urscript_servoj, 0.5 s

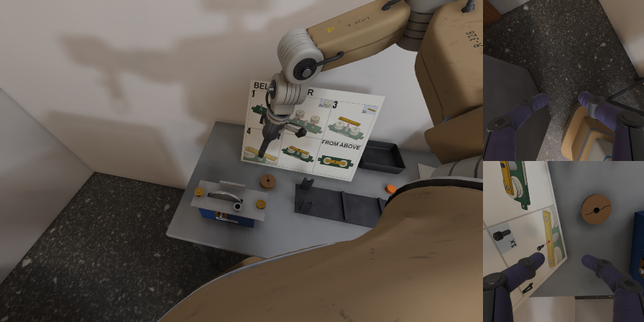R joints 112 42 -125 113 -61 -4 33, 403 -303 979, 19 0 -98, -57 81 -11, 46, tips 0 -32 146, 0 30 147. L joints 119 71 -119 130 -79 -15 -98, 350 431 1021, 32 14 -94, 41 -91 0, 36, tips 0 27 146, 0 -26 146. Torso joints 578. Base. Head -29 53. Camera 82 -36 1440, 53 -29 -80, -48 -88 0
servoj([1.9484, 0.7288, -2.1825, 1.9788, -1.0666, -0.0646, 0.5727]) # right
rq_move(163) # right
set_thumb([0.000, -0.032, 0.146]) # right
set_index([0.000, 0.030, 0.147]) # right
servoj([2.0750, 1.2341, -2.0831, 2.2765, -1.3847, -0.2581, -1.7119]) # left
rq_move(181) # left
set_thumb([0.000, 0.027, 0.146]) # left
set_index([0.000, -0.026, 0.146]) # left
set_torso([0.578])
set_base([0.000, 0.000, 0.0000])
set_head([-0.4991, 0.9198])

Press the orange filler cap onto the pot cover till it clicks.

servoj([1.9290, 0.7458, -2.1613, 1.9740, -1.0896, -0.0844, 0.5087]) # right
set_index([0.000, 0.031, 0.147]) # right
servoj([2.0730, 1.2330, -2.0840, 2.2764, -1.3834, -0.2604, -1.7113]) # left
